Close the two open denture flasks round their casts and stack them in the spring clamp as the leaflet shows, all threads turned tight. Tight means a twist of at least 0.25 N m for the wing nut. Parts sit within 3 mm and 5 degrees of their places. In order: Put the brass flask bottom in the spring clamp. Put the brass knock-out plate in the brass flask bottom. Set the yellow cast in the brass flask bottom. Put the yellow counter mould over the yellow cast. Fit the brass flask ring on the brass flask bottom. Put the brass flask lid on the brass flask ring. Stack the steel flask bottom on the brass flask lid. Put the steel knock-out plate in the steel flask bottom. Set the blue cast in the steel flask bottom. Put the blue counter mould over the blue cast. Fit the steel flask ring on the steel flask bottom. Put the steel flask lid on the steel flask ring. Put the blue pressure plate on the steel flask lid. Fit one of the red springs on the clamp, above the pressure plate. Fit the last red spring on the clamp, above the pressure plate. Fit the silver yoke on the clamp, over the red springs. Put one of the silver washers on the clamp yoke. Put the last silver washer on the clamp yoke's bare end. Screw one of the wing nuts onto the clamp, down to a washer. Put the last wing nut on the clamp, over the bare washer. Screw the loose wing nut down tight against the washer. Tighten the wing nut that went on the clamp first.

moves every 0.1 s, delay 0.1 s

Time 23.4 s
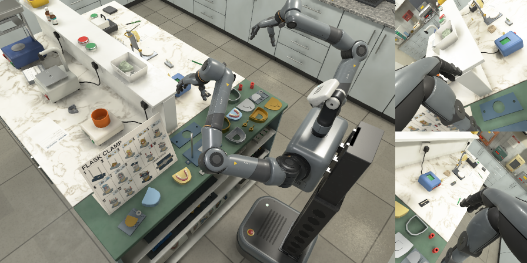C551 R580721577500600499418501557096t517487622i529606624m506607625r482607621e678711539 L494735496500600500582500443096t517513622i529394623m506393625r482393621e513730401

hold
R500499500 L500498500
R500495500e500495500 L500495500e500495500
R500490500e500490500 L500490500e500490500
R500485499e500485500 L500485499e500485499
R500481499e500481500 L500481499e500482500
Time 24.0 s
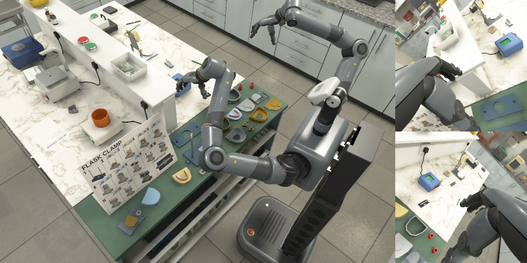C551 R580718577500600499418501557096t517487622i529606624m506607625r482607621e678707538 L494731496500600500582500443096t517513622i529394623m506393625r482393621e513727401

R500476500e499477499 L500476500e500478501
R501473500e498475498 L501473500e501476502
R501476500e499477499 L501476500e500478501
R500478500e500478500 L500478500e500479500
R500479500e500478500 L500479500e500478500
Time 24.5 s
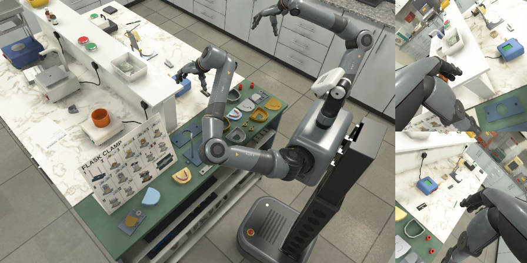C551 R580704577500600499418501557096t517487622i529606624m506607625r482607621e678694538 L494718496500600500582500443096t517513622i529394623m506393625r482393621e513715401

R500478500e500479500 L500478500e500478500
R500480500e500480501 L500480500e500479500
R500479500e500479500 L500480500e500479500
R500478500e500478499 L500479500e500479500
R500479499e500479500 L500479500e500479500
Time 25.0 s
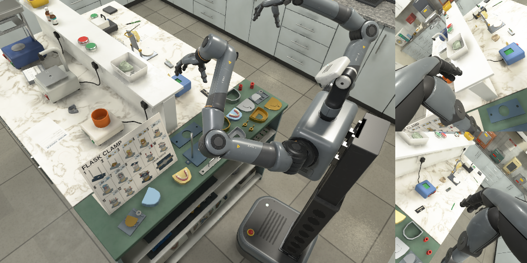C551 R580693577500600499418501557096t517487622i529606624m506607625r482607621e678683538 L494707496500600500582500443096t517513622i529394623m506393625r482393621e513703401

R500479499e500480500 L500478499e500479500
R500480500e500480500 L500479499e500480500
R500481500e500480501 L500481500e500480500
R500480500e500480501 L500481500e500480500
R500479500e500479500 L500479500e500479500
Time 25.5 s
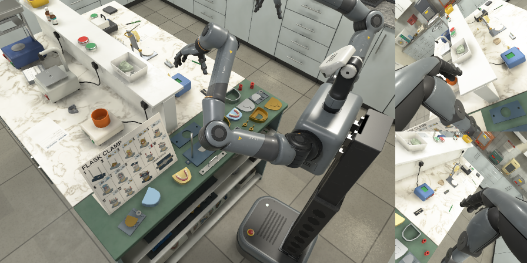C551 R580682577500600499418501557096t517487622i529606624m506607625r482607621e678672538 L494696496500600500582500443096t517513622i529394623m506393625r482393621e513692401

R500479500e500479500 L500479500e500479500
R500478499e500479500 L501479500e500479500
R500479500e500479500 L501478500e500479500
R500480500e500479500 L500479500e500479500
R500480500e501480500 L500480500e500480499
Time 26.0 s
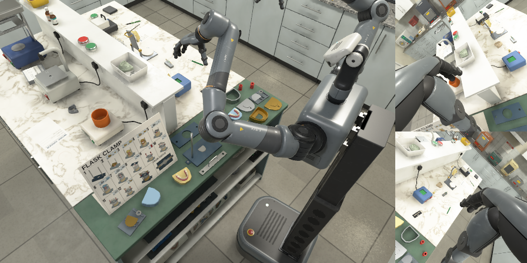C551 R580671577500600499418501557096t517487622i529606624m506607625r482607621e678660538 L494684496500600500582500443096t517513622i529394623m506393625r482393621e513681401

R500479500e500480500 L500480500e500480500
R500480500e501481501 L500480500e500480499
R500484500e502483503 L500484499e499481498
R501490500e502488502 L500490499e499486498
R501495500e501494501 L500495500
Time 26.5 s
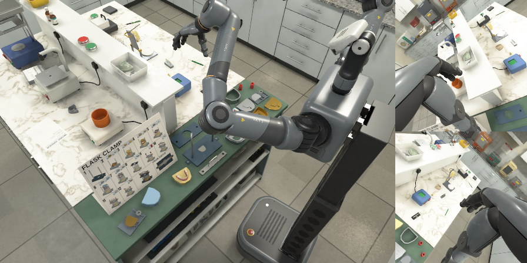C551 R580662577500600499418501557096t517487622i529606623m506607625r482607621e678651539 L494675496500600500582500443096t517513622i529394623m506393625r482393621e513671401

hold
hold
hold
hold
R500499499
B500500502
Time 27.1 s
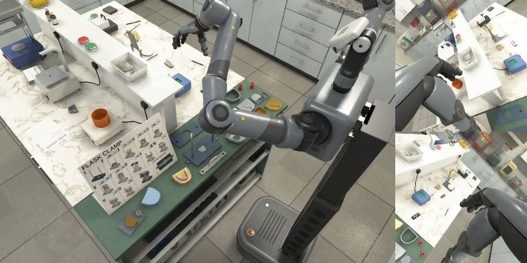C551 R580661577500600499418501557096t517487622i529606623m506607625r482607621e678651539 L494675496500600500582500443096t517513622i529394623m506393625r482393621e513670401

B500500508
B499500516
B499500525
R498499498 L499499497 B499500533
B499500541
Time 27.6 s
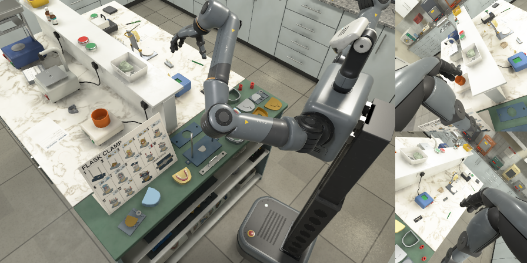C551 R571661573500600499414500551096t517487622i529606624m506607625r482607621e672651541 L491675487500600500586500448096t517513622i529394623m506393625r482393621e516670393

B499500547
B499500553
R500500499 L500500499 B498500559
B498500565
B498500570
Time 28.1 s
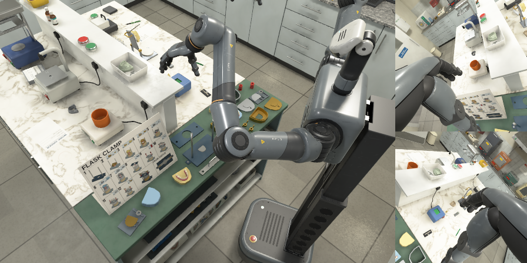C551 R544662557500600499406501533096t517487622i529606624m506607625r482607621e650650546 L484675456500600500594500467096t517513622i529394623m506393625r482393621e527670369

R500499498 B498500574
B497500578
L500500498 B497500581
B498500584
B498500585
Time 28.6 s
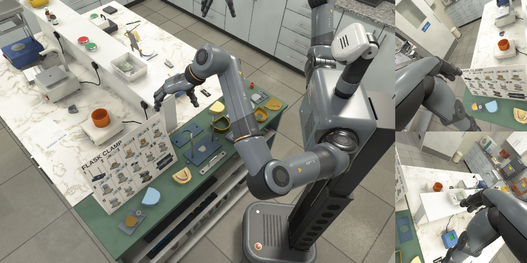C551 R514661526501600500400501504096t517487622i529606624m506607625r482607621e618650546 L485675412500600500600500495096t517513622i529394623m506393625r482393621e552670341

R500500500 B497500585
B497500585
B498500584
B498500583
B497500580
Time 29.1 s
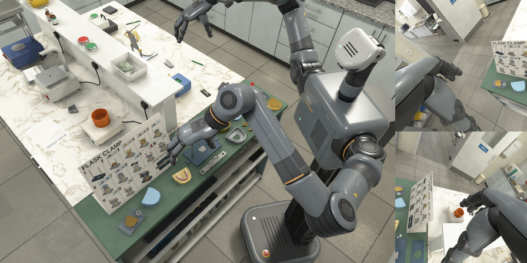C551 R492661484501600500404501473096t517487622i529606623m506607625r482607621e585650535 L500675367500600500596500526096t517513622i529394623m506393625r482393621e585670320

B497500577
B498500572
B498500568
B498500562
L499500501 B498500556
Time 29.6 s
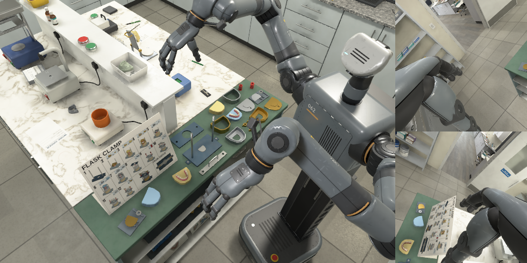C551 R485661445501600500414501449096t517487622i529606623m506607625r482607621e561650519 L523675334500600500586500551096t517513622i529394623m506393625r482393621e618670311

B499500550
R500500502 B499500543
L500499501 B499500536
R500500502 B499500527
L499499502 B499500520
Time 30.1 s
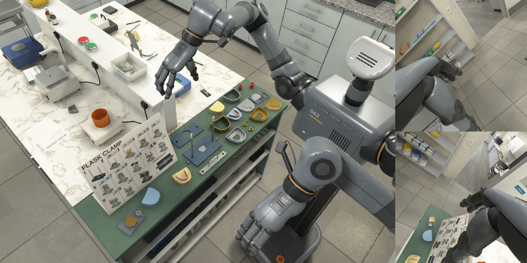C551 R485661423501600500423501437096t517487622i529606623m506607625r482607621e549650507 L540675318500600500578500563096t517513622i529394623m506393625r482393621e637670310

B499500512
R500500502 L499500502 B501500505
B508500500
B519500499
B531500499
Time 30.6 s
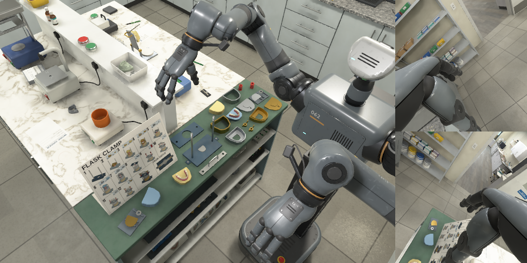C551 R485661419500600500424500435096t517487622i529606624m506607625r482607621e545651503 L541674315500600499576501565096t517513622i529394623m506393625r482393621e637670308

B542500499
R493503493 B551500499
B557500499
B559500499
B558500500
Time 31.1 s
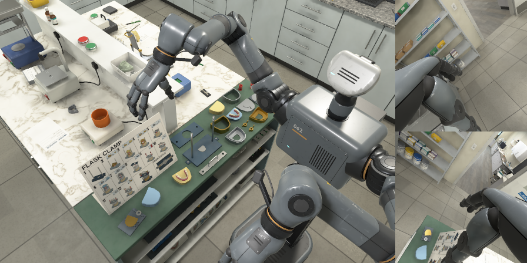C551 R462662399501600500424501435096t517487622i529606623m506607625r482607621e524651485 L518675296500600500576500565096t517513622i529394623m506393625r482393621e616670290

B554500500
B547500500
B538500500
B526500500
B514500500
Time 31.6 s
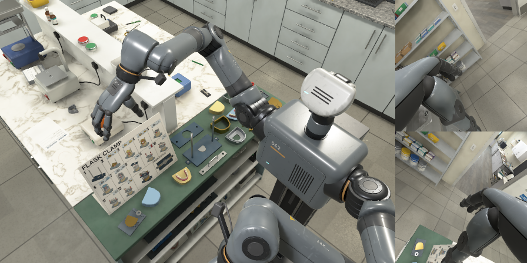C551 R444662384501600500424501435096t517487622i529606623m506607625r482607621e507651470 L500676280501600500576499565096t517513622i529394623m506393625r482393621e599670275

B504500498
B499500494
B498500487
B499500478
R497501500 L496501499 B500500470
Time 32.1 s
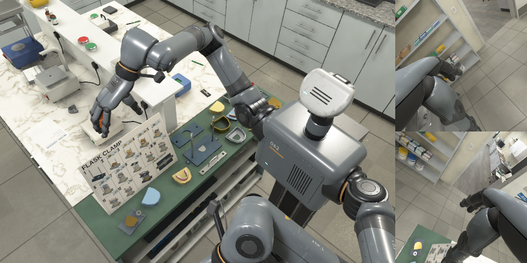C551 R445661390500600500422500438096t517487622i529606623m506607625r482607621e509651473 L498674285500600500578500562096t517513622i529394623m506393625r482393621e594670275

B499500464
B499500458
L501499503 B499500452
B499500446
B498500440
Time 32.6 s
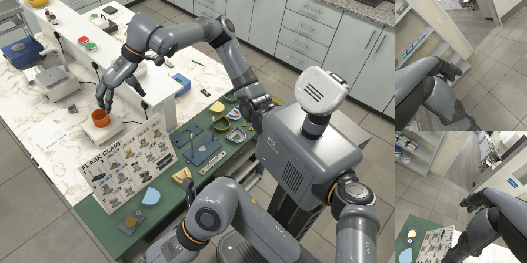C551 R445661415501600500413501451096t517487622i529606623m506607625r482607621e523651487 L479675303500600500587500548096t517513622i529394623m506393625r482393621e573670277

B498500435
R499500501 B498500431
B498500427
L499500501 B498500423
B498500420
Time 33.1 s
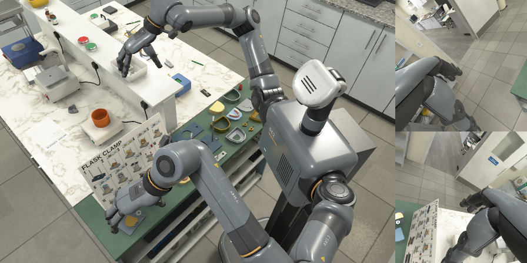C551 R455661454501600500403501475096t517487622i529606623m506607625r482607621e549651503 L459675336500600500597500524096t517513622i529394623m506393625r482393621e544670288

B498500417
B498500415
R501500500 B498500414
B498500414
B498500414
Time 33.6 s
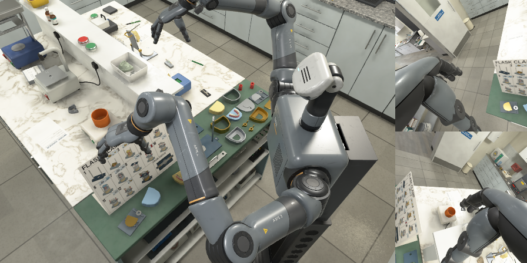C551 R481661496501600500400501507096t517487622i529606623m506607625r482607621e584651514 L448675383500600500600500493096t517513622i529394623m506393625r482393621e513670310

B498500414
B498500415
B498500417
B498500420
B498500424
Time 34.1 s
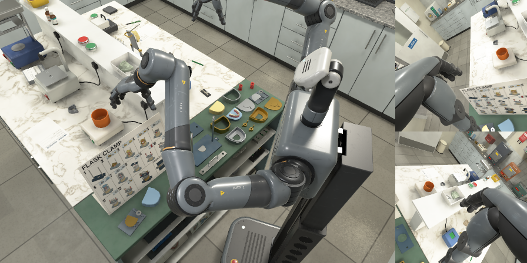C551 R517662527500600499407501537096t517487622i529606623m506607625r482607621e621651512 L451675429500600500593500463096t517513622i529394623m506393625r482393621e491670340

B498500427
B498500431
B498500436
B498500442
B498500447
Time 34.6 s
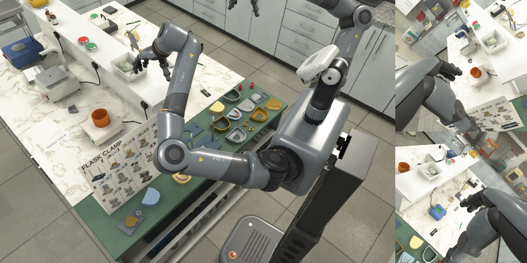C551 R552661543500600499419501559096t517487622i529606623m506607625r482607621e649651503 L464675465500600500581500441096t517513622i529394623m506393625r482393621e481670369

R499499499 B499500453
L499500498 B499500460
R498500499 B499500466
B499500473
B500500480
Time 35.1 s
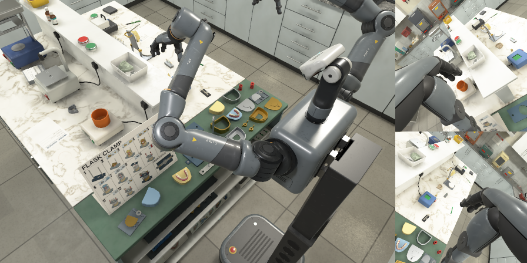C551 R574661548500600499428501570096t517487622i529606623m506607625r482607621e664651494 L476675483500600500571500430096t517513622i529394623m506393625r482393621e478670386

R499500499 B500500487
R498500499 L499500498
hold
hold
hold
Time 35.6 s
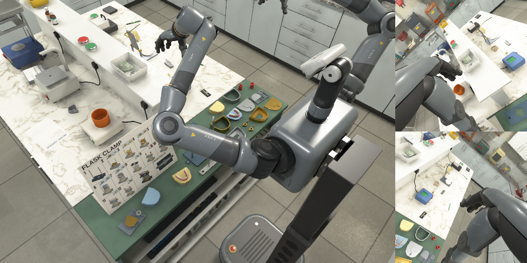C551 R577661549500600499430501572096t517487622i529606623m506607625r482607621e666651492 L478675486500600500570500428096t517513622i529394623m506393625r482393621e478670388

hold
hold
hold
hold
Lm500513500r500505501
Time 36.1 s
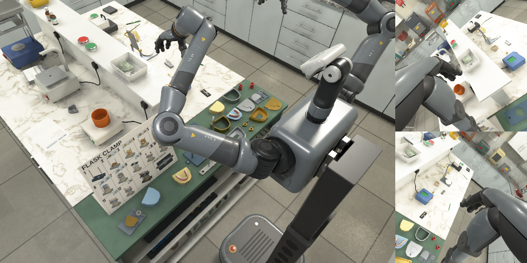C551 R577662549500600499430501572096t517487622i529606623m506607625r482607621e666651492 L478675485500600500570500428096t517513622i529394623m506393625r482393621e478670388

Lm500539491r502527499
Li500501500m500557469r505559479
Lm500548455r504560453
Lm500525460r502537449
hold
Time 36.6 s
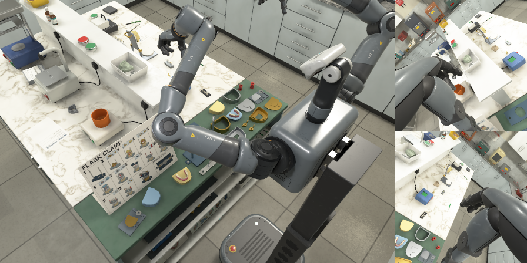C551 R577661548500600499430501571096t517487622i529606623m506607625r482607621e666651492 L477675485500600500570500428071t517513622i529395624m506455583r487459581e478670388

Lm500501492
Lr500500496
hold
R499503502
R497510506502500500500
R495519510503500499500e501501501
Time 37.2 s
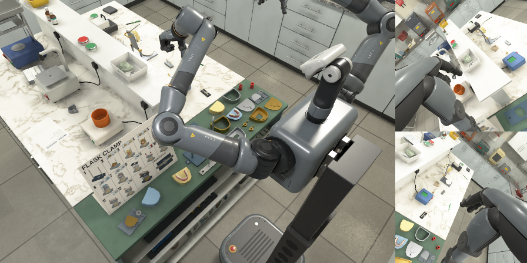C551 R576662549500600500430500571096t517487622i529606623m506607625r482607621e666651493 L477675485500600500570500428071t517513622i529395624m506456575r487460567e478670388

R493528513504500499500e500500500
R492536516504500499500e501501500
R491545516505498499500e501503502
R491554514505496498500e502504502
R492562509505494499500e503505502
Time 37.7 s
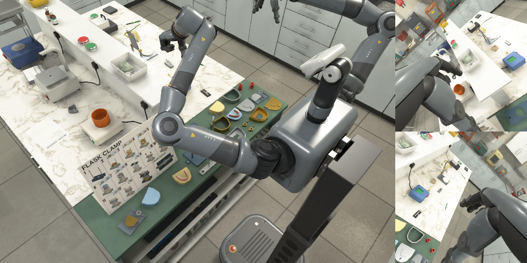C551 R572681557503600507429497570096t517487622i529606623m506607625r482607621e666652493 L477675485500600500570500428071t517513622i529395624m506456575r487460567e478670388

R494569504504493500500e504506503
R498574500502493501500e505508504
R505578501499496501500e506514508
R513576505498500501500e508523512
R517571509498504501500e509528514
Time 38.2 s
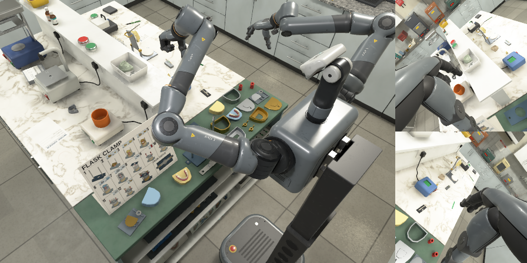C551 R572720558502599511422495563096t517487622i529606623m506607625r482607621e669658497 L477675485500600500570500428071t517513622i529395624m506456575r487460567e478670388

R517566507498506501500e508530514
R515564501498506501500e507530513
R512561494498505501500
R509558487498503501500
R507553482497501501500e505527506
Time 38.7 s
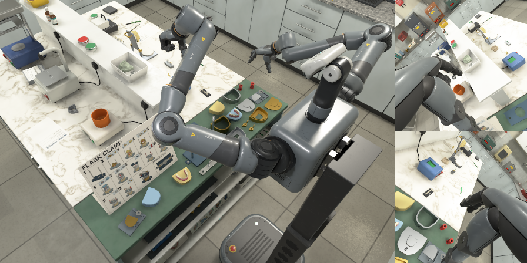C551 R580755558502600506428497570096t517487622i529606623m506607625r482607621e673675503 L478675486500600500570500428071t517513622i529395624m506456575r487460567e478670388

R505547479497500501500e503524505
R502539479498500501500e502521504
R502533480498500501500
R501526482498499501500
R501518486498499500500
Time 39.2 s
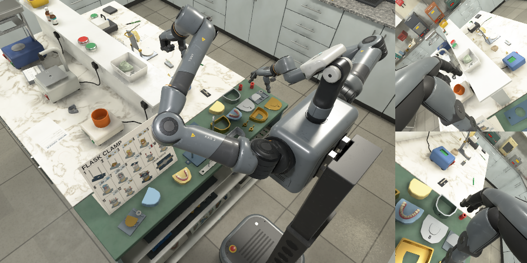C551 R582777547500600501429499570096t517487622i529606623m506607625r482607621e675686505 L477675486500600500570500428071t517513622i529395624m506456575r487460567e478670388

R501511491
R500505495
hold
hold
R501501500 L499502499i500501501
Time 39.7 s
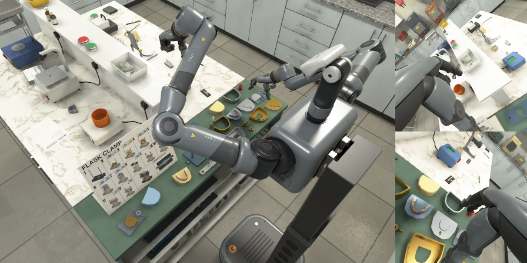C551 R582781544500600500428500569096t517487622i529606623m506607625r482607621e675688505 L477675485500600500570500428071t517513622i529395624m506456575r487460567e478670388

R502511498500498501500t500501500r500496500e499505501 L496510492500502500500t500494502i499511502
R504523496501497502500t500511503i500494502m500497501 L493520483500504500500t500489502i499517500
R506534493502495502500t500502501i500498501m500498500r500498500 L489530475500506501500t500488502i499514499
R508541490502494502500t500509502i500497501m500498500r500499500 L486536470500507501500t500489500i499510493
R508543490502494503500t500498499m500497499 L485539469500508501500t500490494i500510486
